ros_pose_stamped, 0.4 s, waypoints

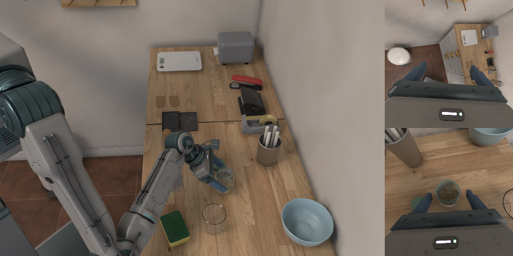R 469 -492 60, 42 -50 -76, -76 -65 0, 86. L 434 382 450, 55 -11 -83, 41 -83 38, 110. Camera -119 -891 957, 54 48 -69, 67 -75 0
right_pose: {position: {x: 0.4693, y: -0.4924, z: 0.0596}, orientation: {x: 0.851, y: -0.393, z: 0.316, w: 0.145}}
right_gripper: {position: 0.0860}
left_pose: {position: {x: 0.4340, y: 0.3821, z: 0.4501}, orientation: {x: 0.919, y: 0.261, z: 0.263, w: 0.133}}
left_gripper: {position: 0.1100}

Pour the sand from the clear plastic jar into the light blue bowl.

right_pose: {position: {x: 0.4824, y: -0.5080, z: 0.0363}, orientation: {x: 0.853, y: -0.385, z: 0.321, w: 0.144}}
left_pose: {position: {x: 0.4338, y: 0.3818, z: 0.4502}, orientation: {x: 0.919, y: 0.261, z: 0.263, w: 0.133}}
